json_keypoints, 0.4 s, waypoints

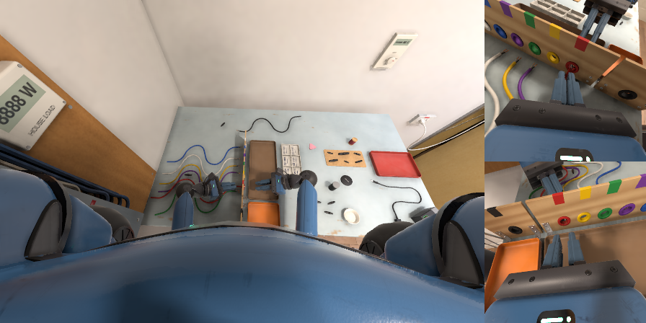R 356 -62 58, 0 86 -52, 100 0 0, 16. L 353 64 47, 31 -82 -49, -93 -36 0, 6. Base. Camera 94 3 798, 47 2 -88, 5 -100 0
{"right": {"points": [356.4, -165.3, 119.4, 338.5, -62.4, 57.5, 374.4, -62.4, 57.6]}, "left": {"points": [316.0, 162.1, 105.3, 341.2, 59.3, 47.1, 365.5, 68.6, 47.0]}, "base": [0.0, 0.0, 0.000]}

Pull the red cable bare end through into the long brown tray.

{"left": {"points": [314.7, 137.0, 105.7, 342.7, 35.4, 47.4, 361.4, 42.6, 47.3]}, "base": [-0.1, -0.2, 0.000]}
